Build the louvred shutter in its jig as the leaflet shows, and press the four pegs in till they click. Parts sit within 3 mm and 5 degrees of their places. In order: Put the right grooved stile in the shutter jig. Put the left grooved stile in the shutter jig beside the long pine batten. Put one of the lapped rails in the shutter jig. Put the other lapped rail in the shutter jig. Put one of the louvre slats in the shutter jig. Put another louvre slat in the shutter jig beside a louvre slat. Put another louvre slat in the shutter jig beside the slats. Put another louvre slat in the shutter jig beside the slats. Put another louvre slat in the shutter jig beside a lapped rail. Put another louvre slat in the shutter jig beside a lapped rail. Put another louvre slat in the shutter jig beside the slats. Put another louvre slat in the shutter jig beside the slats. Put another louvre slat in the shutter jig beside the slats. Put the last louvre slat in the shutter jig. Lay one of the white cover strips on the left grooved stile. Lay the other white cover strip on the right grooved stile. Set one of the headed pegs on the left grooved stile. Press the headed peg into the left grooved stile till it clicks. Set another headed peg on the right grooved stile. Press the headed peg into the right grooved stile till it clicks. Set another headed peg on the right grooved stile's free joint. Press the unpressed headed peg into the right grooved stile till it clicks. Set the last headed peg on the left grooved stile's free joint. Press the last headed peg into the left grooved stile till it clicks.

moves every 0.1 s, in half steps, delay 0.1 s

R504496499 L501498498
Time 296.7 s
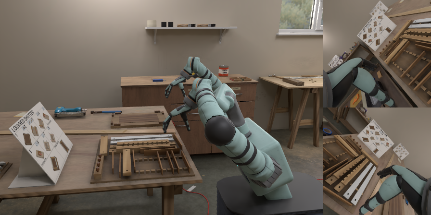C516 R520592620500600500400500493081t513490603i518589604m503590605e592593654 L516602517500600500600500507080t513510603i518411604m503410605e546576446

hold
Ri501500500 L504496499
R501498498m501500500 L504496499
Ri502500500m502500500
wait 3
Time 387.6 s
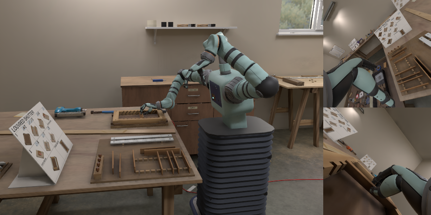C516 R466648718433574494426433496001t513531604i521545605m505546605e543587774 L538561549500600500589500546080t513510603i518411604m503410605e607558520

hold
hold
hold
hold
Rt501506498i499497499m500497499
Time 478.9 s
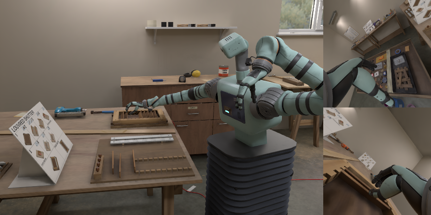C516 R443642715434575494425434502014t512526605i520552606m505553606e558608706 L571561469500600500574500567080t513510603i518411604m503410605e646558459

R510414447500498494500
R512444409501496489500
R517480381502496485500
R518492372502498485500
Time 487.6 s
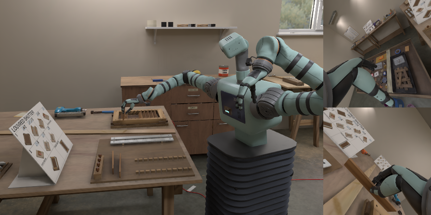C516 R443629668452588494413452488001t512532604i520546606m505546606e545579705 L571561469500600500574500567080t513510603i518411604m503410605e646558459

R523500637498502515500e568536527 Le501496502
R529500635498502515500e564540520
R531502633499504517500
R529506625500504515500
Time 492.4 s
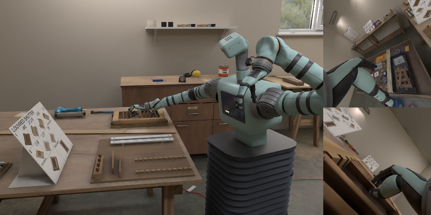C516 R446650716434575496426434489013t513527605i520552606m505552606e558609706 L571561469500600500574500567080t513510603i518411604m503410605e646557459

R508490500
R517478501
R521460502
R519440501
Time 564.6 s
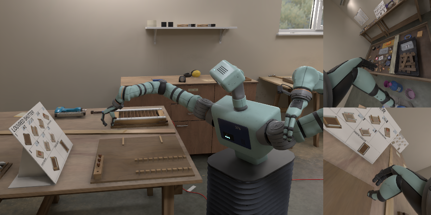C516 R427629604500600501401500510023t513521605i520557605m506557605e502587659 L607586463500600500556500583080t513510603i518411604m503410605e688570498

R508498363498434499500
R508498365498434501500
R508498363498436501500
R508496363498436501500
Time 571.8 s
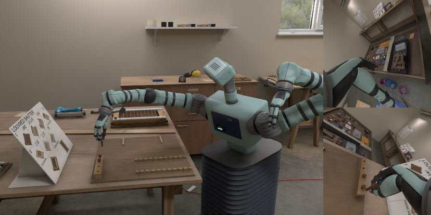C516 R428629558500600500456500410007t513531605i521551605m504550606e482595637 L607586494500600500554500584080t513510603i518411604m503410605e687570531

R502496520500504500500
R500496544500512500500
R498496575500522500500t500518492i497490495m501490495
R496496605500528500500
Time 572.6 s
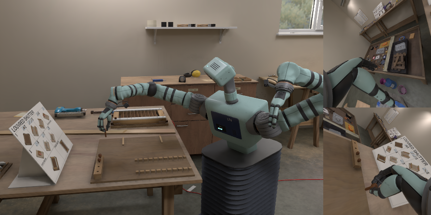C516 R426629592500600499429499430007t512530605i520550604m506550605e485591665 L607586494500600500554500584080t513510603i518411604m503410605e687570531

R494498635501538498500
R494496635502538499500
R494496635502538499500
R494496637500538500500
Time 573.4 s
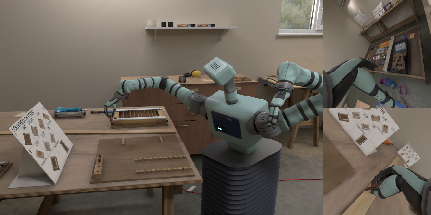C516 R423629651500600499402500481007t512530605i520550605m505550605e505588698 L607586494500600500554500584080t513510603i518411604m503410605e687570531

R495496632502538499500e532502526
R495496632500538500500e525506522
R493496633500538500500
R493496633502538499500
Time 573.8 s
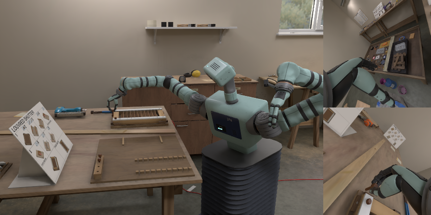C516 R421629681500600499401500511007t512530605i520550605m505550605e513588705 L607586494500600500554500584080t513510603i518411604m503410605e687570531

R495496632502538501500
R495496632502538501500
R493496633502538499500
R492498629502538499500
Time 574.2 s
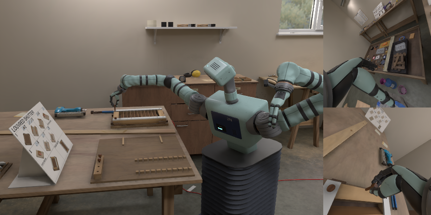C516 R420629711500600499408501539007t512530605i520550605m505550605e516587706 L607586494500600500554500584080t513510603i518411604m503410605e687570531

R493504618502534501500
R492510600502528501500
R493516564502518501500
R491522527502508501500t503519493
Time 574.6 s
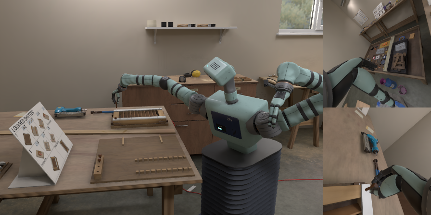C516 R418631735501600499420501559007t512530605i520550605m505550605e509589702 L607586494500600500554500584080t513510603i518411604m503410605e687570531

R494514508
R500502500502500501500
hold
hold
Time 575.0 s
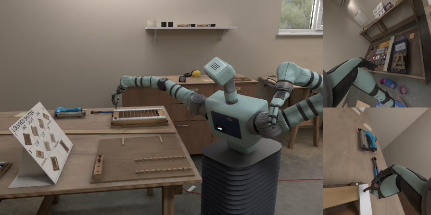C516 R417634737500600500421500561007t513531605i520550605m505550605e506590700 L607586494500600500554500584080t513510603i518411604m503410605e687570531

hold
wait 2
R501496498
hold
hold
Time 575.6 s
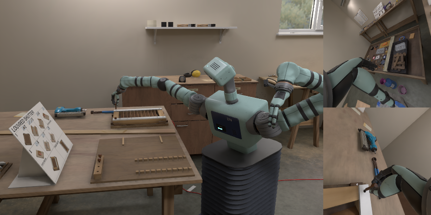C516 R416634737500600500421500561007t513531605i520550605m505550605e506590700 L607586494500600500554500584080t513510603i518411604m503410605e687570531

hold
R506500498506500500500
R508506498511500501500
R506506498
R504506499
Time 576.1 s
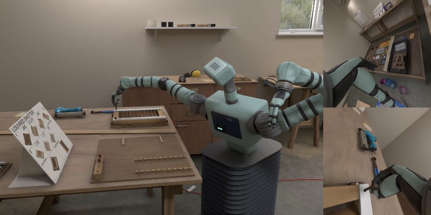C516 R417636737500600504421497561007t513531605i520550605m505550605e507590701 L607586494500600500554500584080t513510603i518411604m503410605e687570531

R502508499
R502508501
R502510501
R502514499
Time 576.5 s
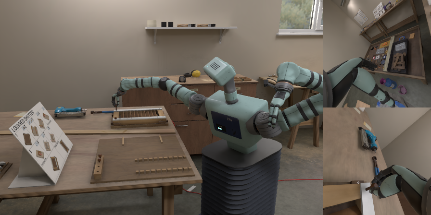C516 R417638737500600505421497561007t513531605i520550605m505550605e507590701 L607586494500600500554500584080t513510603i518411604m503410605e687570531

R504514499
R504514499
R502510499
hold
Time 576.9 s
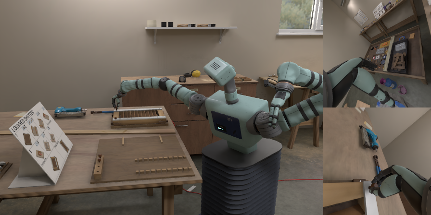C516 R417641737499600505421497561007t513531605i520550605m505550605e507590701 L607586494500600500554500584080t513510603i518411604m503410605e687570531

hold
R501500502t501512496i499494498m500494497
R501496502t500502500i500499500m500499500
R501490504496500499500t500499500i500501500m500501500
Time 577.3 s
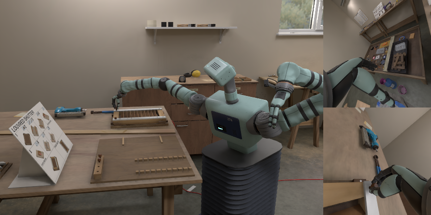C516 R417641737499600505421497561007t513530605i520550605m505550605e507590701 L607586494500600500554500584080t513510603i518411604m503410605e687570531

R503482503489500499500t500499500i500502500m500501500
R502476501t500499500i500502500m500502500
R504476501t500499500i500502500m500502500
R504484499t500498500
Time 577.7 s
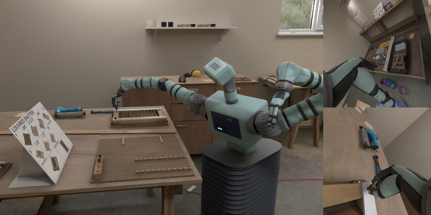C516 R417639737500600500421500561012t513528605i520553605m505552606e506591700 L606586494500600500554500584080t513510603i518411604m503410605e687570531

Rt500497499i499500500
R502496499t500498499i500499500
Ri500499500
Rm500499500
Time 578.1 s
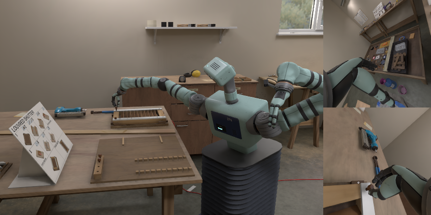C516 R417637737500600500421500561015t513526605i520554605m505554606e506591700 L607586494500600500554500584080t513510603i518411604m503410605e687570531

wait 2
R504494501
hold
R502496499
hold
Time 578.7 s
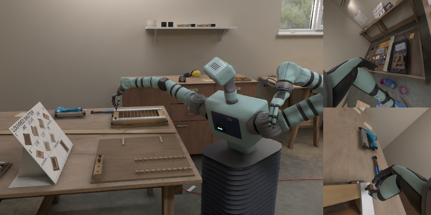C516 R417637738500600500421500561015t513525604i520553605m505553606e506590700 L607586494500600500554500584080t513510603i518411604m503410605e687570531

hold
Rt500505500i500496500m500494499
hold
Ri500496500m500495500
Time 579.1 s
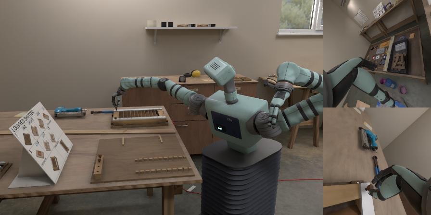C516 R417637738500600500421500561011t513527604i520551605m505550605e506591700 L607586494500600500554500584080t513510603i518411604m503410605e687570531

Rt500504500i500495500m500496500
Rt500504500m500496500
Rt500504500i500495500m500495500
Rt500504500i500495500
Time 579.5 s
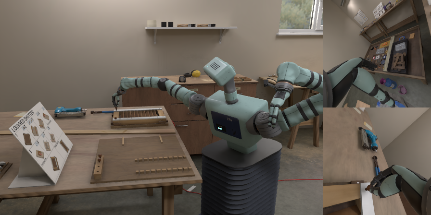C516 R417637738500600500421500561000t513532604i520546605m505544605e506591700 L607586494500600500554500584080t513510603i518411604m503410605e687570531

Ri500498500m501500500
R504498499t500506498i499497498m500497498
R504502499t501512495i498494497m499493496
R502506499t501512495m499493497
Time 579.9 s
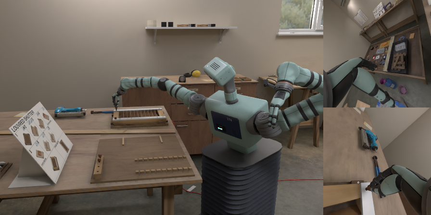C516 R417638738500600500421500561000t513536604i520543605m505542605e506591700 L607586494500600500554500584080t513510603i518411604m503410605e687570531

R502510499t500503499i499499500m500498499
R502516501t500502500m500499500
R502518501
R500522500
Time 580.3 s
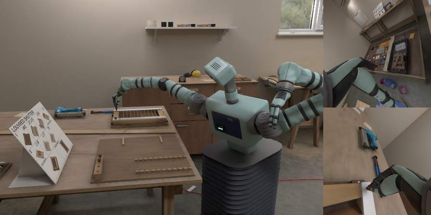C516 R418638737499600500421499561000t512535604i519541604m505541605e506591700 L607586494500600501554500584080t513510603i518411604m503410605e687570531

R498524501t501507498i500499500m500497499
R499524502t502514495i499496499m500494497
R501522502t503519491i498493497m499492495
R502518499
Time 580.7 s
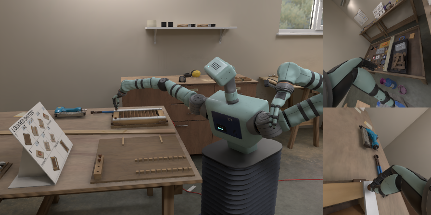C516 R417641737499600500421499561000t512536604i519540604m505540605e506591700 L607586494500600501554500584080t513510603i518411604m503410605e687570531

Rt503518492
R501516502
Rm502494497
hold
R501508502t503511495i499494498m502495497
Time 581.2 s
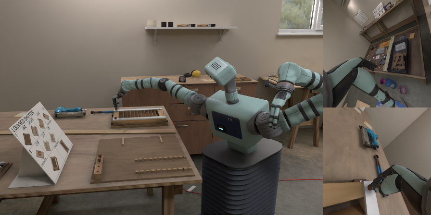C516 R417641737499600500421499561000t511540603i519541604m503539604e506591700 L607586494500600501554500584080t513510603i518411604m503410605e687570531

R501492502t502500499i501503500m501504500
R502468499t501487501i501512501m501514501
R506440498t499481501i501514501m500514501
R513436472500496500500i501512500m500514501
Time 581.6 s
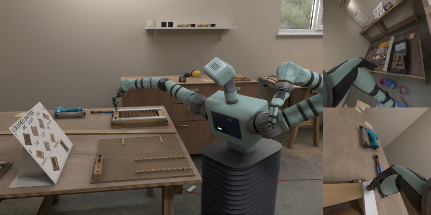C516 R417639737500600500421500561000t513538603i520546605m505544604e506591700 L606586494500600500554500584080t513510603i518411604m503410605e686570531

R517450427500488500500t500491501i500506500e539488527
R516470392500480500500m500503500
R513486374500478500500
R511496368498476501500
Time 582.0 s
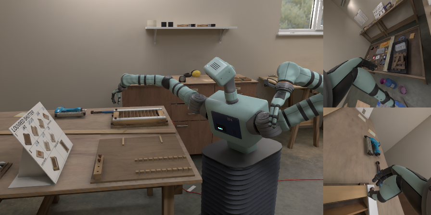C516 R420629723500600500416500554023t513521604i520557606m505557605e514588705 L607586494500600500554500584080t513510603i518411604m503410605e687570531

R511498366498474499500
R510498364498476499500
R510498364498476499500
R511498366498474499500
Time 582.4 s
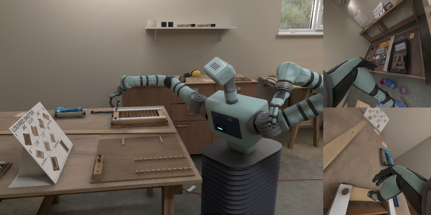C516 R421628694499600501408499538023t513521605i520557606m505557605e515587706 L607586494500600500554500584080t513510603i518411604m503410605e687570531

R511498366498474499500
R512500364499476498500
R512500366500476500500
R511498366498474501500
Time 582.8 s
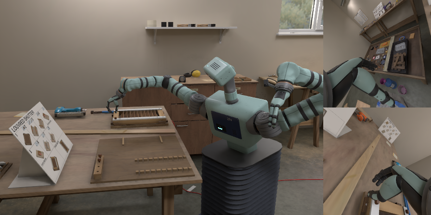C516 R423628665500600501402500521023t513521605i520557606m505557605e509587701 L607586494500600500554500584080t513510603i518411604m503410605e687570531

R509496369498474499500
R511496368498476499500
R511498368498476501500e452504439
R510498371500476500500
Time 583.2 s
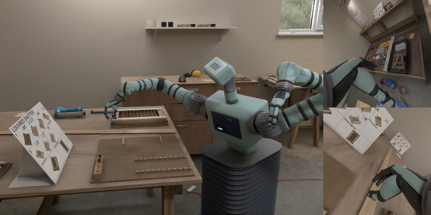C516 R425628635500600500400500502023t513521605i520557606m505557605e498589691 L607586494500600500554500584080t513510603i518411604m503410605e687570531

R512496370500476500500
R511496368498476501500
R510496371498476501500
R510498371498476501500
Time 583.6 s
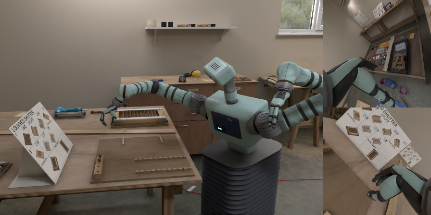C516 R427628606501600500401501483023t513521605i520557606m505557605e488590674 L607586494500600500554500584080t513510603i518411604m503410605e687570531

R510498371499476502500e475506401
R512498370499476502500e481508395
R510496371498476501500e490510389
R508498371498476501500
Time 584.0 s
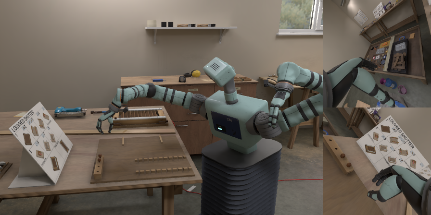C516 R429629576501600501406501465023t513521605i520557606m505557605e482591652 L607586494500600500554500584080t513510603i518411604m503410605e687570531

R508502373499476502500
R502522389499480502500
R492544419499486502500
R487552452499492502500
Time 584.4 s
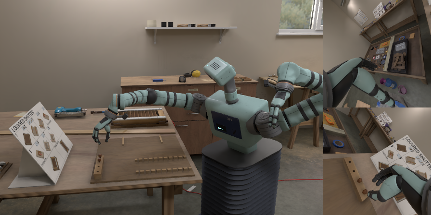C516 R430631549501600501414501450023t513521605i520557606m505557605e484595626 L607586494500600500554500584080t513510603i518411604m503410605e687570531

R487544477
R492528494
hold
hold
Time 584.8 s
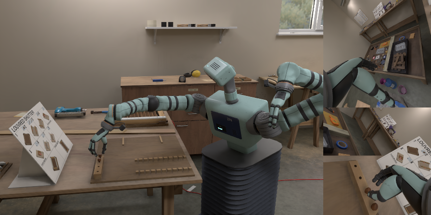C516 R428640541501600501416501446023t513521605i520557606m505557605e486601617 L607586494500600500554500584080t513510603i518411604m503410605e687570531

hold
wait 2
R501498504
R500498506
R500498508
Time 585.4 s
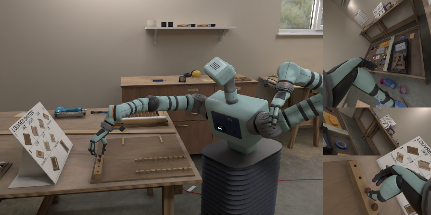C516 R427641541500600500415500447023t513521605i520557606m505557605e486601617 L607586494500600501554500584080t513510603i518411604m503410605e687570531

hold
hold
R503512503
R503526503
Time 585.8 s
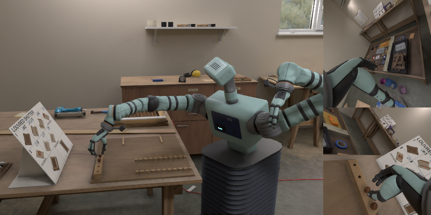C516 R427641542500600500415500447023t513521605i520557606m505557605e486601618 L607586494500600500554500584080t513510603i518411604m503410605e687570531

R501530504
R501526502
R503516503
R503502503
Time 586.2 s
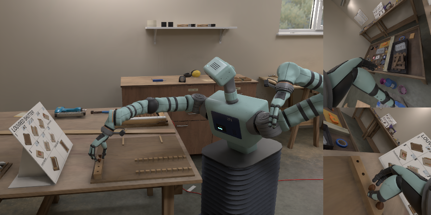C516 R427647542500600500415500447023t513521605i520557606m505557605e485604618 L607586494500600501554500584080t513510603i518411604m503410605e687570531

hold
hold
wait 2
Rt500506500i500494500m501496500
hold
